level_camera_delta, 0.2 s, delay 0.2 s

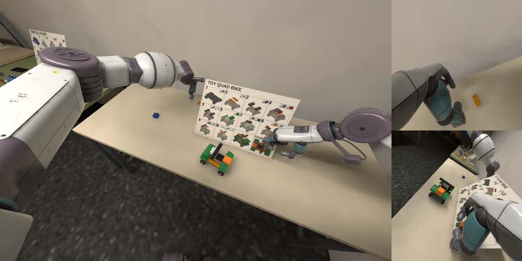R 334 477 276, 0 100 1, -83 0 55, 11, tips 24 36 133, 26 80 135, 8 55 93. L -19 554 777, 1 100 0, -16 0 -99, 26, tips 24 -26 134, 25 -90 135, 9 -54 93. Base. Head 6 51. Camera 605, 0 77 63, 100 0 0

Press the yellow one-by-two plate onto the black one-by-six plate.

R500500500500500500499t500500500i500500500m500500500 L506513485500500500501t500500500i499500500m499500499 B500500500
